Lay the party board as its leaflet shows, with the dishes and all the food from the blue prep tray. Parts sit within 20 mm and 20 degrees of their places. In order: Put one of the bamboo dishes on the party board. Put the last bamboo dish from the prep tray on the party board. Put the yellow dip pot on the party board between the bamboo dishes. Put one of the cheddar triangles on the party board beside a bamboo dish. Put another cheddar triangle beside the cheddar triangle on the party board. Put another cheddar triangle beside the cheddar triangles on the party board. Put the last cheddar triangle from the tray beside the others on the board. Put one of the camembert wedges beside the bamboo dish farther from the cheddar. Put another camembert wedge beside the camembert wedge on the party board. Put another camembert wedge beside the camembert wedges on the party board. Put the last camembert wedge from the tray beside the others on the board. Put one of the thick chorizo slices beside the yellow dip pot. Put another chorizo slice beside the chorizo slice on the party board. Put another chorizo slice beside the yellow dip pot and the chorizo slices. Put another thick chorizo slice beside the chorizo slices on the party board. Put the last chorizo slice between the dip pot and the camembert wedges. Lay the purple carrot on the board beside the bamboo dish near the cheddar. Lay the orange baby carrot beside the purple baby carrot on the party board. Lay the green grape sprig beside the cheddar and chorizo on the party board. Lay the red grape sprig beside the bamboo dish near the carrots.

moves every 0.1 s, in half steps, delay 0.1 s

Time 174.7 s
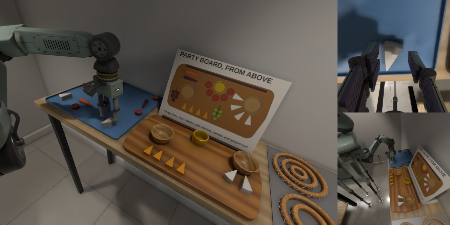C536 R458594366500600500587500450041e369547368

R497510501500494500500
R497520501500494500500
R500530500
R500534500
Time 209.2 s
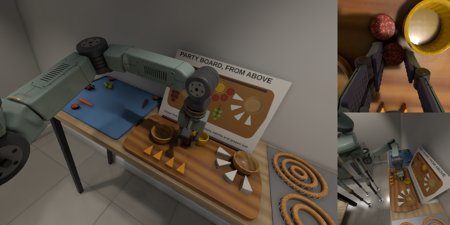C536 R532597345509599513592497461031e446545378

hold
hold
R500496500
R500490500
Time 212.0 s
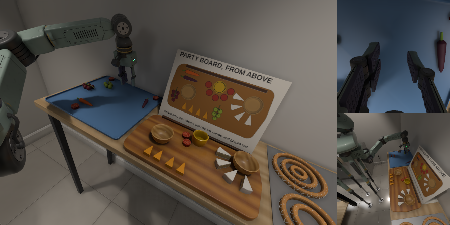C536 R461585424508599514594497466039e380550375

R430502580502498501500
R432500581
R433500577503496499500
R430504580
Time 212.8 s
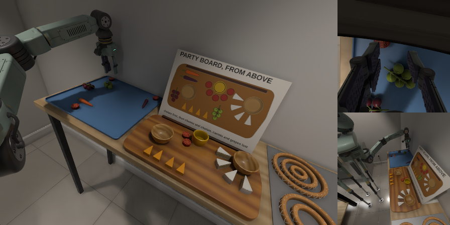C536 R430590459508599515595497469039e379555376

R489526515
hold
hold
hold
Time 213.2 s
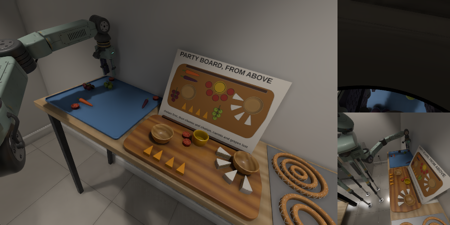C536 R428593460508598515595497469039e379557376

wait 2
R501502503
R501512503
R502522501
R500530500
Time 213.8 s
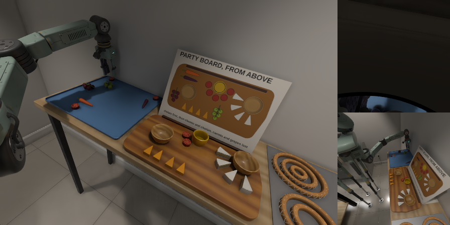C536 R429594461508598515595497469039e379557376

R500534500
R500528500
R500514500
R500506500
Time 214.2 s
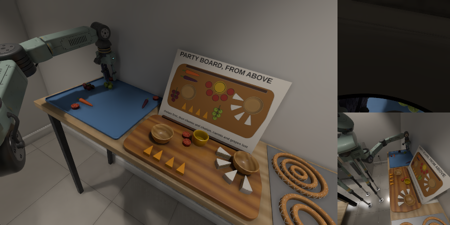C536 R429601461508598515595497469039e377560376

hold
hold
R500500500500500500486
hold
hold
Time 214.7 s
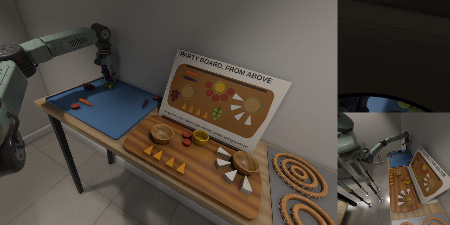C536 R429602461508598515595497469039e377561376

hold
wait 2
R500500500500500500494
hold
hold
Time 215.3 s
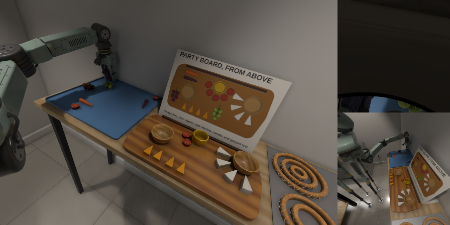C536 R429602461508598515595497469030e377561376

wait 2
R500488500
R500472500
R501454498
R504442495
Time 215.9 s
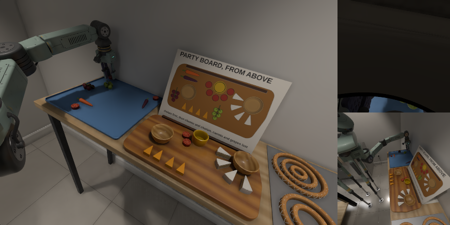C536 R429597461508598515595497469030e378559376

R517438483500498500500
R529444467500494500500
R547462447500490500500
R562478429497490501500
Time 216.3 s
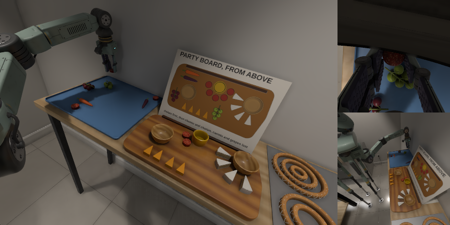C536 R433585456508598516596497472030e379552376

R569492422497488501500
R569498422498488499500e500498500
R569500422498488499500
R573502419498488499500
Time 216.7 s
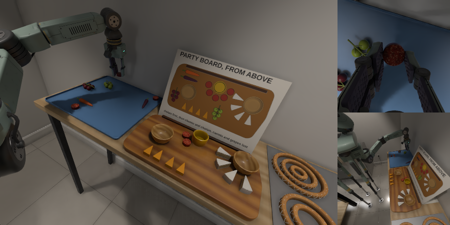C536 R450583436505598517598498482030e378550374

R573502419498488499500
R570500420498488499500
R573500419498488499500
R572500421498488499500
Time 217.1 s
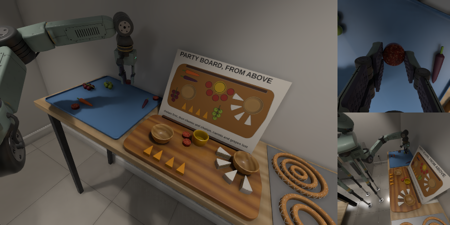C536 R466583419504598517600497492030e383546376

R573500419498488499500
R570500420498488499500
R572500421498488499500
R571500423498488499500
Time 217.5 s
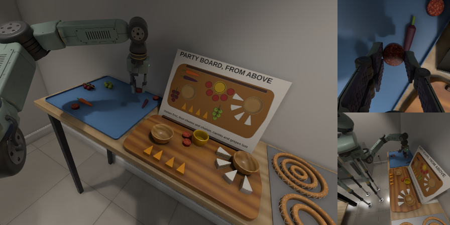C536 R482583402502599517600497501030e393542378

R572500421500488500500
R571500418500488500500
R569500422500488500500
R569500422498488499500
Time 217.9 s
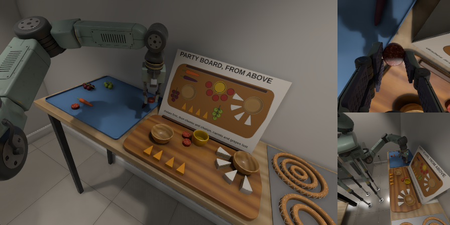C536 R498583384500599517599498511030e408537379

R569500422498488499500
R569500422500488500500
R570500420501488498500e590502496
R569500422501488498500e592518497
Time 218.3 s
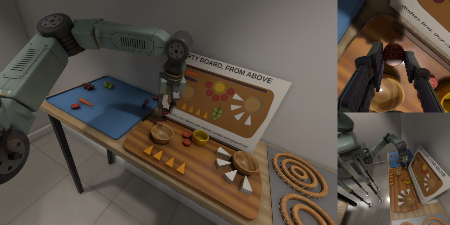C536 R512583369499598517598498519030e422533378

R570502420500488500500e594510487
R570500420500490500500
R570498420501490498500
R569500424501488498500
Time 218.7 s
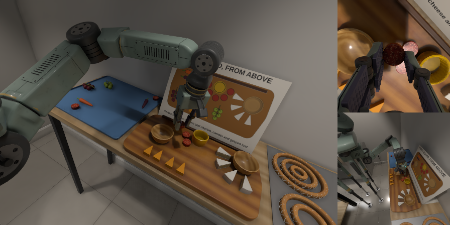C536 R529583349497598517596498529030e448534373

R559508435501490498500
R547518447500492500500
R527532471
R510544487499498497500
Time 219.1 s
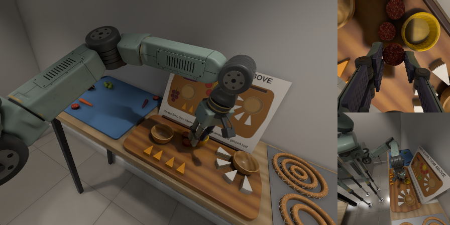C536 R539586338496598517594498535030e460534367

R501548498
R499544502
R500532500
R500516500
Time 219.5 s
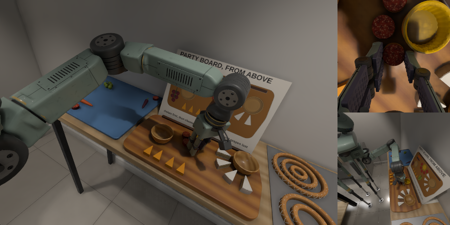C536 R540596337497598517593497535030e461538368

R500504500
R500502500
hold
hold
R500500500500500500514
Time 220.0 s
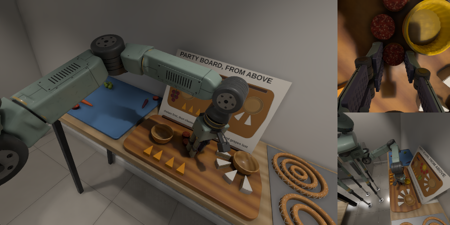C536 R540597337497598517593497535030e461539368

R500500500500500500506
hold
hold
R500496500
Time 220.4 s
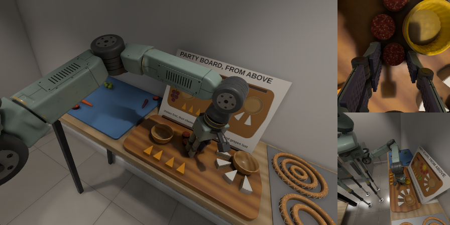C536 R540597337497598517593497535036e461539368

R500490500
R500476500
R499458502
R487452505500494500500
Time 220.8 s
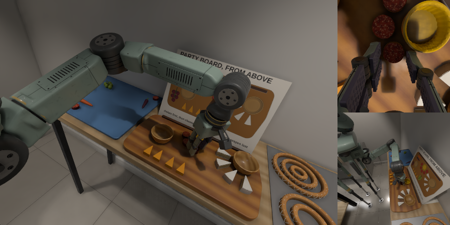C536 R540593337497598517594497535036e461538368

R468456512499484497500
R443470522498474495500
R419486531498462495500e424508540
R406498536498454495505e413522545
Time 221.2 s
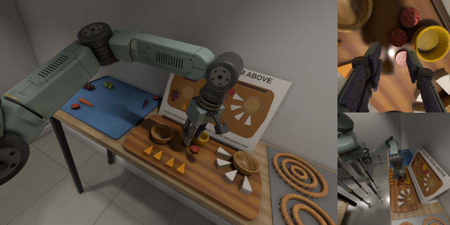C536 R530585341498599516587494549036e453533370

R403502538497452492500
R398500539496452494500
R398500539496452494500
R401500538498452495500
